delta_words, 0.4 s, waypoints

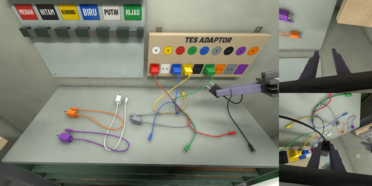R 304 307 333, -83 47 28, -50 -44 -74, 23. L -469 288 214, -22 71 67, -95 0 -31, 40. Base. Head -16 43. Camera 502, 0 68 73, 100 0 0

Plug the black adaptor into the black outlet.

R left 9 down 5 away 41 tipnear 13 cw 17 tipleft 18 close 23 L right 0 B500500500 E501500
